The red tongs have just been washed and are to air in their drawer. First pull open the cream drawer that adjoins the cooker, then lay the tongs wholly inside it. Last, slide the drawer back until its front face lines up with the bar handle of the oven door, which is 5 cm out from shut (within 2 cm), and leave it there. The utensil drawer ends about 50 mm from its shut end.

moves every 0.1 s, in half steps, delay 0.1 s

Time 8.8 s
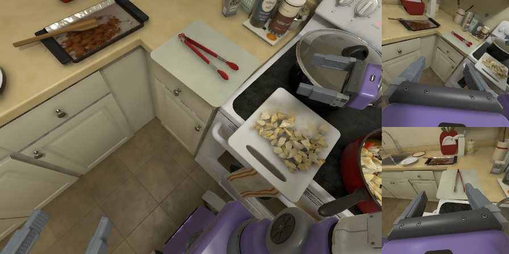C566 R579580326420531552553494585094e585522247 L464580248514538592599488490094e497525140

hold
L503508512500502504500
L508522528502504508496
L517538551504506514500
L522554568502508520495
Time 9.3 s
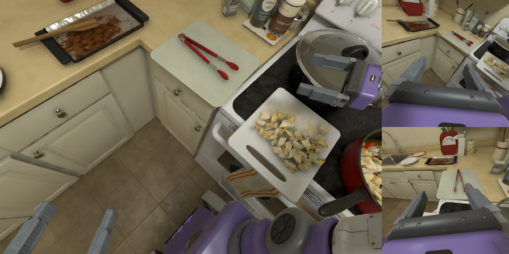C566 R579580326420531552553494585094e585522247 L465583252514537592599492488090e494525142

L527564580503510524500
L527566584504510526497
L527568584506510525500
L527568584506510525497
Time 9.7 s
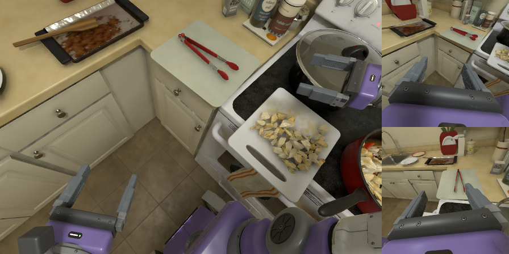C566 R579580326420531552553494585094e585522247 L471596269514538592598510481084e481524159

L527566587506510525500
L527566587504512526500
L527566587505512527500
L525566585507510526495
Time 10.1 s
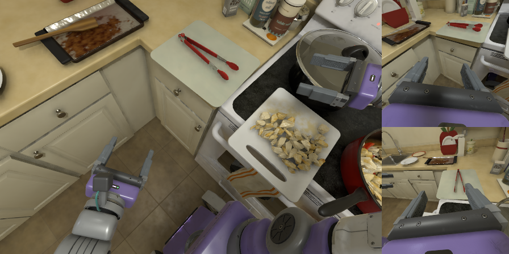C566 R579580326420531552553494585094e585522247 L476611287515538591592528473081e471528185

L528566586506510525500
L528566586506510525497
L527566587506510525500
L527564587507510526497
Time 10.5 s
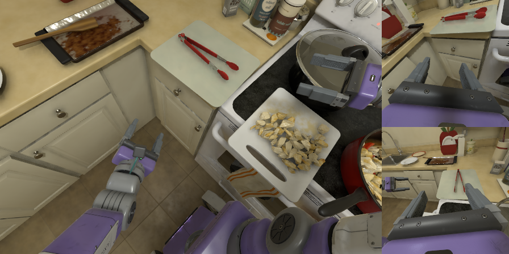C566 R579580326420531552553494585094e585522247 L482625306516537592583545467073e471538210

L527564587507510526500
L528566586506510525497
L527566587506510525500
L527566587504510526497
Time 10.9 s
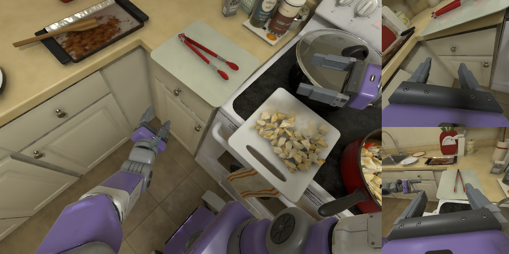C566 R579580326420531552553494585094e585522247 L488640324516537592570561463067e477552229

L527564587504512526500
L527564587506512525500
L525564585506510525500
L526562582506510525496
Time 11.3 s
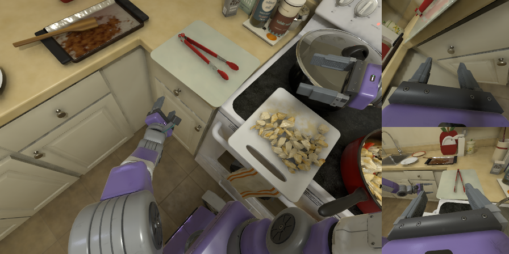C566 R579580326420531552553494585094e585522247 L494654343517537591554574460064e485570243

L522550568505508520500
L517538551504506514500
L509520530503504510500
L503508512
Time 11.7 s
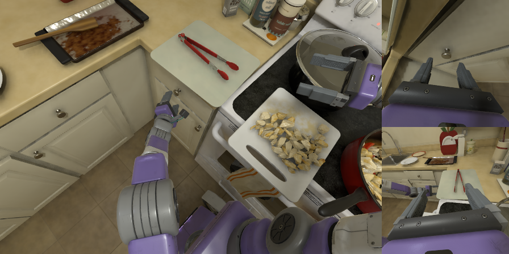C566 R579580326420531552553494585094e585522247 L498664356517537591542581459060e492588250

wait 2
L498498501
hold
L500500504
L503506517
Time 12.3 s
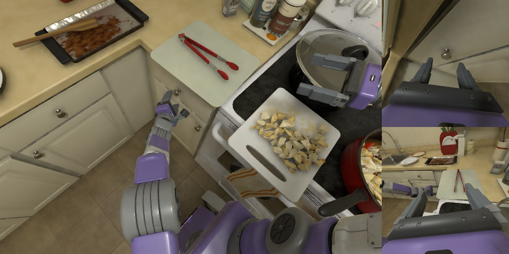C566 R579580326420531552553494585094e585522247 L498665356517537591540582459060e492590250

L505514532
L509520541
L508520544
L508518540
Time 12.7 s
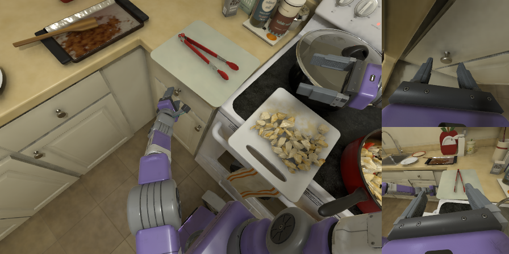C566 R579580326420531552553494585094e585522247 L500668364517537591540582459060e493598251

L504514530500498500500
L501508518
hold
hold
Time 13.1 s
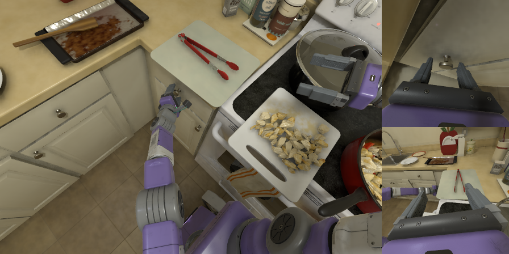C566 R579580326420531552553494585094e585522247 L500670369517537591541582460060e495612250

L500500500500500500460
L500500500500500500460
L500500500500500500460
hold
L500500500500500500460
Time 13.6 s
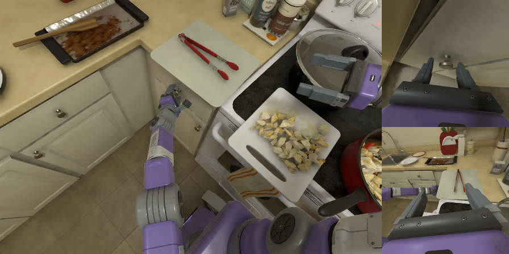C566 R579580326420531552553494585094e585522247 L500670369517537591541582459049e495612250

L500500500500500500466
hold
hold
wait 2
R488508514497502495500 L485498486
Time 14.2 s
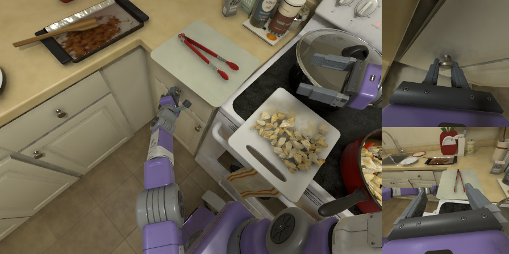C566 R579580326420531552553494585094e585522247 L500670369517537591541582459031e495612250

R472516531492504486494 L466498467
R456524547488506479500 L443498443
R446530558485508474490 L427498429
R441536566481510472500 L420498422
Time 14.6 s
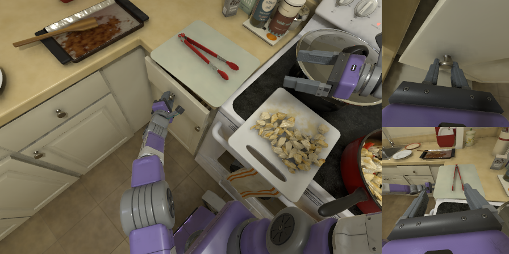C566 R573584334426543551555494584084e584522247 L491670360517537592541582460031e489602250

R441536568481510469496 L420498422
R439536569480510467500 L421498424
R441536568480510467496 L421498424
R444534566482510471500 L425498426
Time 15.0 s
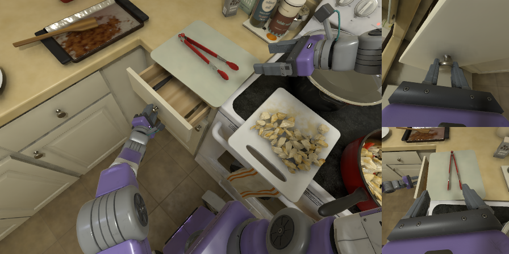C566 R559593349442566547558493581076e585523251 L475670344517537592541582460031e477591246

R447530562484510473496 L427498429
R448530561485510474500 L428498431
R448532564486510473500 L426498428
R447540567486510473497 L422498425
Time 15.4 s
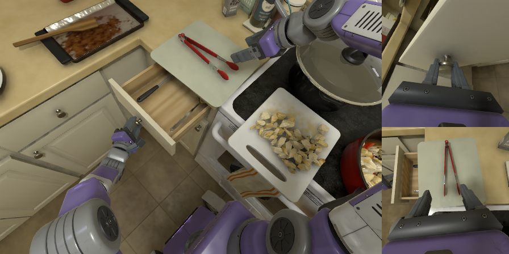C566 R548600362459581541562491578072e588529266 L459670328517537592541582460031e466585239

R445548568486510473500e456558601 L420498422e456486466
R449556566486508476500 L418498421e458490465
R451558562487506478500 L420498422e459492464
R464556552490506483500 L431498432
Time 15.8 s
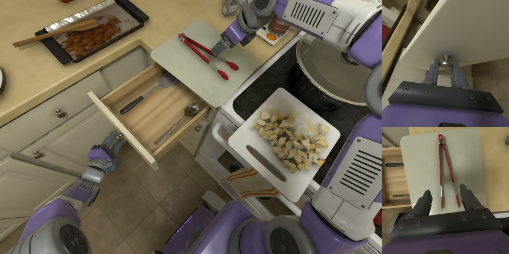C566 R536610377477591534564488576069e581541286 L443670312517537591541582459031e456583231

R473544537496504489500 L448498449
R486526523499502494500 L469498472
R496512509 L486498488
hold
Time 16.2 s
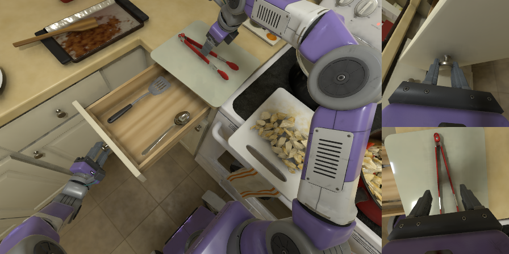C566 R531618384485594531565486575069e571552298 L434670303517537591541582459031e450582226

hold
hold
hold
R498516504499500498497
R495534510499502498495
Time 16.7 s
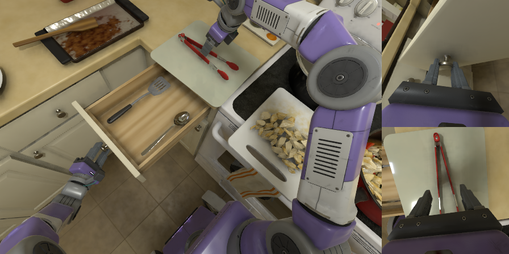C566 R531618384485594531565486575069e571552298 L434670303517537591541582459031e450582226

R492548514
R492550514
R491546512
R493536509
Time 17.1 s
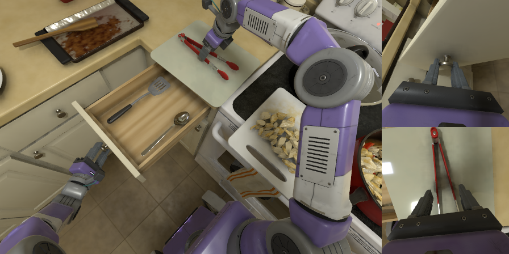C566 R530627386486594531566486574064e568557301 L434670303517537591541582459031e450582226

R497520507500500500500
hold
R500500500500500500497
R499500498500500500460
